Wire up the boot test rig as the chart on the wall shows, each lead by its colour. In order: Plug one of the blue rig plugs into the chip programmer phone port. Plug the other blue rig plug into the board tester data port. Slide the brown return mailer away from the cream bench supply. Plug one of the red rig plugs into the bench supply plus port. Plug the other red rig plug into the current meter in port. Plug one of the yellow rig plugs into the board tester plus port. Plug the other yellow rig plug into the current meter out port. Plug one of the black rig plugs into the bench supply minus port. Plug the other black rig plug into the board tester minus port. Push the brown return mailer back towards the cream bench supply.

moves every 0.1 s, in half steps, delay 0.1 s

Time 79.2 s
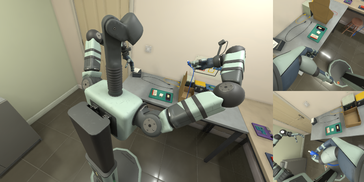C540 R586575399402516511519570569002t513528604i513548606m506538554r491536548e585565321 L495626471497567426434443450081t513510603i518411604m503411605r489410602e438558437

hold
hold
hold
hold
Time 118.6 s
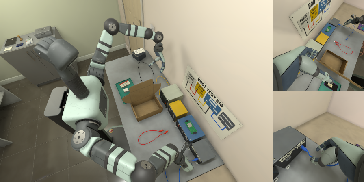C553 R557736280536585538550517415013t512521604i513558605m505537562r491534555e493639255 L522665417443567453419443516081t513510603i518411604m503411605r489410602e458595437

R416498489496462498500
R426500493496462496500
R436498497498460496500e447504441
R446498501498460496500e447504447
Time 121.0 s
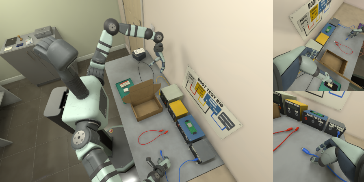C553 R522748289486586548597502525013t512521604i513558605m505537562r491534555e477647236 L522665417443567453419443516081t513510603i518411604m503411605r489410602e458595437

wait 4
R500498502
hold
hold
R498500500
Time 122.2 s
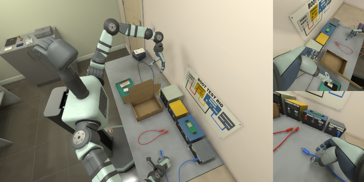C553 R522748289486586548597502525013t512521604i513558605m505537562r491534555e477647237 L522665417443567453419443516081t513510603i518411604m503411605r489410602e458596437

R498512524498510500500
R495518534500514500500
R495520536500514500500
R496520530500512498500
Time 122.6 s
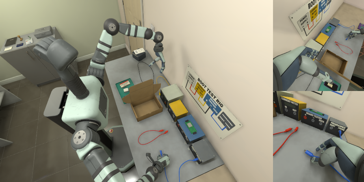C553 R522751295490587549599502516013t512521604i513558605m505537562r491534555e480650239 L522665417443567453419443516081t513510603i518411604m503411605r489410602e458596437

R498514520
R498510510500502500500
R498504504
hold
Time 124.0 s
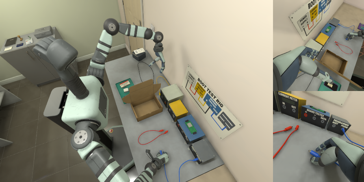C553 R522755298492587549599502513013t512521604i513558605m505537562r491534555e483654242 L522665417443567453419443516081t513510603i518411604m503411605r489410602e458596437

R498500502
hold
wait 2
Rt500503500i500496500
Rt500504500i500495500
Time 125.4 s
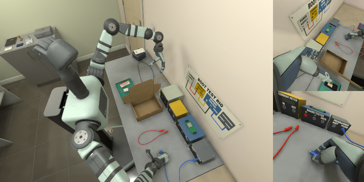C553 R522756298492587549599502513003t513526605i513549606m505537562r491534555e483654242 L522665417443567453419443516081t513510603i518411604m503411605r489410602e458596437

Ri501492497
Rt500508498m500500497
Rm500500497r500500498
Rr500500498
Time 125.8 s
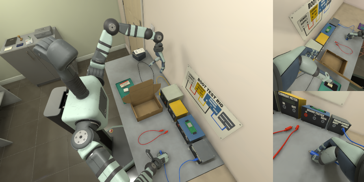C553 R522756298492587549599502513002t513527604i513548605m505537558r491534551e483654242 L522665417443567453419443516081t513510603i518411604m503411605r489410602e458596437

hold
Rm500500497r500500498
R498498500
R498496500
R498490500t500507498i501494498m500501498r500501499
R500476502t500505499i500496499m500501500
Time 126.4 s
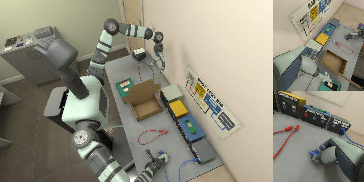C553 R522755298492587549599502513002t513527604i513548605m506537555r491534549e482654242 L522665417443567453419443516081t513510603i518411604m503411605r489410602e458596437

R502464502500502500500m500500501r500501500
R508456504500508500500i501496499m500499502r500500501
R516456506500514502500m500499502
R526460512502522502500
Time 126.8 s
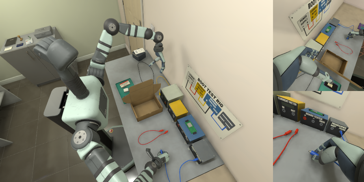C553 R523748298493587549600502510003t512527604i513549606m506537556r491535549e481648240 L522664417443567453419443516081t513510603i518411604m503411605r489410602e458595437

R536468519502530504500
R542474521502536504500
R546478523502538506500
R544480523502538506500
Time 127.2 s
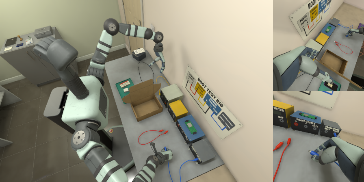C553 R532742302502586551599505487002t512527604i514549606m506537557r491535550e485644244 L522665417443567453419443516081t513510603i518411604m503411605r489410602e458596437

R546478523502538504500
R544480521502538504500
R540482521502538506500
R532488519502538506500
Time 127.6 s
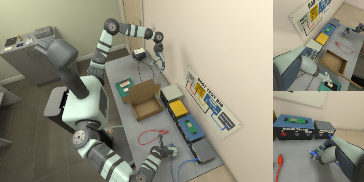C553 R542738306512586550592509461002t512527604i514549606m506537557r491535550e491642253 L522665417443567453419443516081t513510603i518411604m503411605r489410602e458595437

R522494514502538504500
R510502510502538504500
R500508504504538504500t502505499r500500501
R492512502504538504500
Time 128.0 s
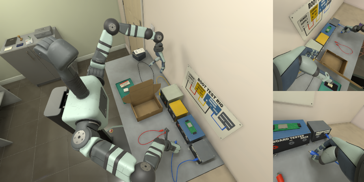C553 R547738309523586546578513438002t512527604i514549606m506537557r491535550e496643261 L522665417443567453419443516081t513510603i518411604m503411605r489410602e458595437

R490516502504540504500
R490516502506540504500
R490516502506540502500
R492516502504538502500
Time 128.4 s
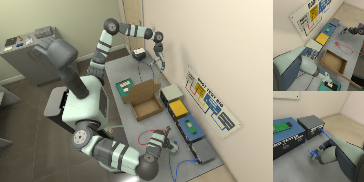C553 R546741309533585542557517420002t513528605i514549606m506537557r491535551e500648269 L522665417443567453419443516081t513510603i518411604m503411605r489410602e458595437

R496516504504536504500
R508514508504530504500
R520514512502522502500
R534512515500514500500e507524532
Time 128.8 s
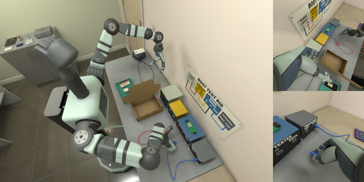C553 R547744310540585535537520409002t513528605i514549606m506537557r491535551e502653278 L522665417443567453419443516081t513510603i518411604m503411605r489410602e458595437

R544508517
R544504515
R536500513
R524500506
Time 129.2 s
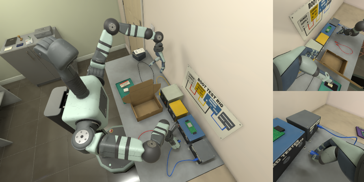C553 R556746314541585533533520408002t513528605i514549606m506537557r491535551e503656283 L522665417443567453419443516081t513510603i518411604m503411605r489410602e458595437

R512498504502500500500
R506498500
hold
hold
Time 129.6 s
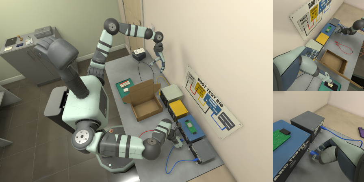C553 R559746315541585534533521408002t513528605i514549606m506537557r491535551e503656284 L522665417443567453419443516081t513510603i518411604m503411605r489410602e458595437

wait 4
R496498498
R496498496
hold
hold
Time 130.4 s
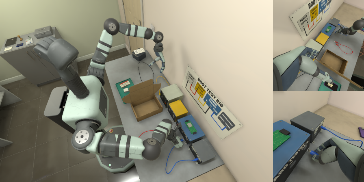C553 R558746314541585534533521408002t513528605i514549606m506537557r491535551e503656284 L522665417443567453419443516081t513510603i518411604m503411605r489410602e458595437

hold
R500500498
R504498498
R508498498500500502500
R510498498
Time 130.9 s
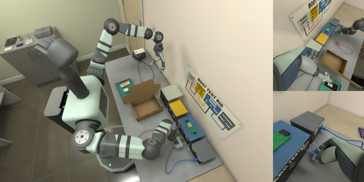C553 R560746314541585534532521408002t513528605i514549606m506537557r491535551e503656284 L522665417443567453419443516081t513510603i518411604m503411605r489410602e458595437

R510498500
R510498500
R508498500
R508498502
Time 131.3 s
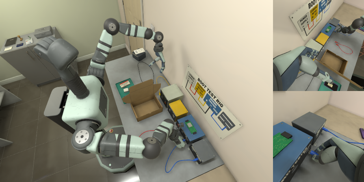C553 R562746314541585534532521408002t513528605i514549606m506537557r491535551e503657286 L522665417443567453419443516081t513510603i518411604m503411605r489410602e458595437

R506498504
R506498506
R504498504500502500500
hold
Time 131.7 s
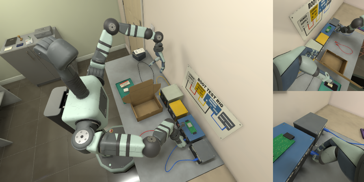C553 R563746315541585533532521408002t513528605i514549606m506537557r491535551e504657287 L522665417443567453419443516081t513510603i518411604m503411605r489410602e458595437

R500498500500500500500t501506498i500494498
Ri501493498r500501499
Rt502508498i501492498m500500499
Rt502508498i501491498m500501498r500501498
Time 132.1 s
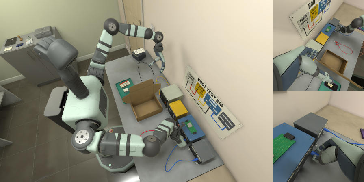C553 R564746315540585533532521408002t512528604i513549606m506537556r491535550e504657287 L522665417443567453419443516081t513510603i518411604m503411605r489410602e458595437

R502498502t503515495i503484494
R506500506t504523490i505476489
R508500508t504525489i505475487m500500499r500500499
R510498510i504474487r500500499
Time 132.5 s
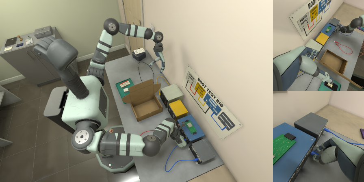C553 R564746315540585533532521407001t512530604i513548606m506538555r491536549e504657289 L522664417443567453419443516081t513510603i518411604m503411605r489410602e458595437

R510498510t505524489i505474487m500500498
Rr500501499
hold
hold
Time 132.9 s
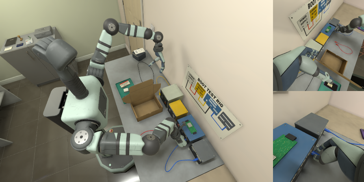C553 R565746316540586533531520407000t511530604i513549606m506538553r491537547e504658289 L521664417443567453419443516081t513510603i518411604m503411605r489410602e458596437

R508500510t507525488i506472485
R512500512
R514500516t507526488
R518500518
R518502520
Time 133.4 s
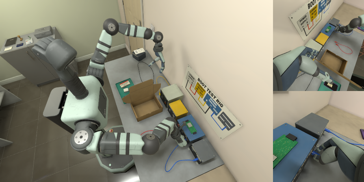C553 R565746316540586532531520407000t511531603i513549606m506538553r491537547e504658291 L521664417443568453419443516081t513510603i518411604m503411605r489410602e458596437

R520502520t505525488i506470484
R502500502500500500500
R496502502
hold
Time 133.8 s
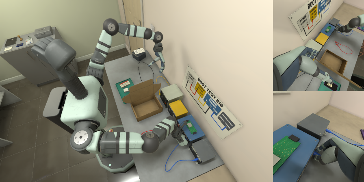C553 R566746316540586532531520407000t509531603i513549606m506538553r491537547e504658291 L521664417443567453419443516081t513510603i518411604m503411605r489410602e459596437

R498502504502498498500
hold
hold
R498502506
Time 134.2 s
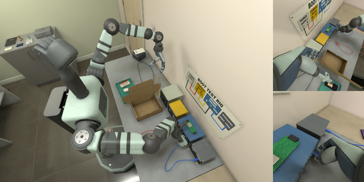C553 R566746316540586532532520407000t509531603i514549606m506538553r491537547e504658291 L522664417443567453419443516081t513510603i518411604m503411605r489410602e458595437

R494502504t505520492i504475488
R490502500t505516494i504479491
R490502498t504513496i503481493
Rt503511497i503484494
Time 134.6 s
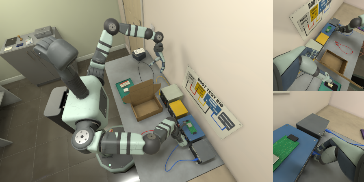C553 R566746316541585533532520407001t510530604i513549606m506538553r491537547e504657289 L522665417443567453419443516081t513510603i518411604m503411605r489410602e458595437

Rt502510497i502485495
Rt502510497i502487495
Rt500507498i500490497
Rt500503499i501497499
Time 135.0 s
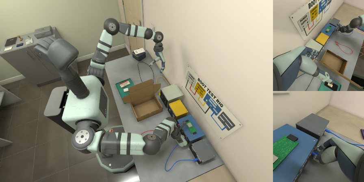C553 R566746316541585533532520407002t510529604i513549606m506538553r491537547e504657289 L522665417443567453419443516081t513510603i518411604m503411605r489410602e458595437

Rt500500499i501500500
Rt500499500i501500500
Ri501500500
Rt500499500i501500500
Rt500497500i500502499
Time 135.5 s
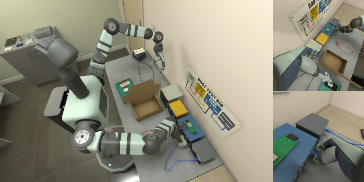C553 R565746316540586533532520407004t511528604i515551607m506538553r491537547e504657289 L522665417443567453419443516081t513510603i518411604m503411605r489410602e458595437

Rt500493500i499507499m500499503r500499502
Rt501492500i498509498m500500505r500498505
Rt502495500i499506499m500500506r500498506
Rt502499500i499502499m500500505r500498505
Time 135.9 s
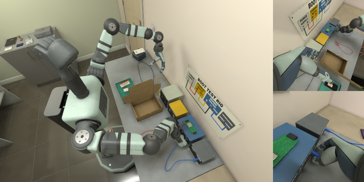C553 R565746316540586533532521407014t511521604i514558605m506537556r491535550e504657289 L522665417443567453419443516081t513510603i518411604m503411605r489410602e458595437

Ri499499500m500500504r500499504
Rm500499503
Rm500500502
R498496498
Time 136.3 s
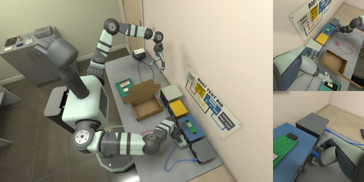C553 R565746316540586533532520407013t512521604i513558605m506536561r491534555e504657289 L522665417443567453419443516081t513510603i518411604m503411605r489410602e458595437

R494492498
R492484496
R488470494
R484454492
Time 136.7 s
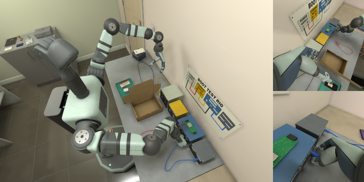C553 R564743316540586533532521407014t512521604i513558605m506537562r491534555e504655288 L522665417443567453419443516081t513510603i518411604m503411605r489410602e458595437

R482436492
R482424492500496498500
R486412494498490498500m500500501
R490402496496486498500
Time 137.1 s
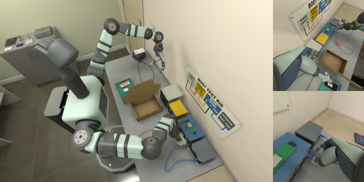C553 R561728315540585534535520408014t512521604i513558605m506537562r491534555e503644281 L522665417443567453419443516081t513510603i518411604m503411605r489410602e458595437

R492396498492478498500
R492394498490472498500
R492394496490468498500
R492394496490466498500e469426466
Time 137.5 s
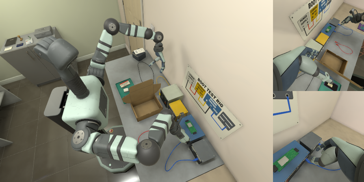C553 R559706314535587535552514416013t512521604i513558605m506537563r491534555e499629274 L522665417443567453419443516081t513510603i518411604m503411605r489410602e458595437

R492392498490464496500
R490392498490464496500
R490392498490466496500
R492396498490468496500
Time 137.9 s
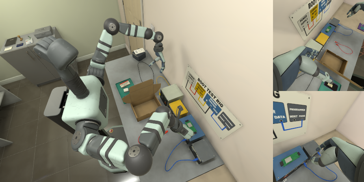C553 R558684314528589537572506431013t512521604i513558605m506537563r491534555e491615267 L522665417443567453419443516081t513510603i518411604m503411605r489410602e458595437

R492406498490470496500
R492422498492474498500
R494444498494482498500e484488486
R498462498496488498500
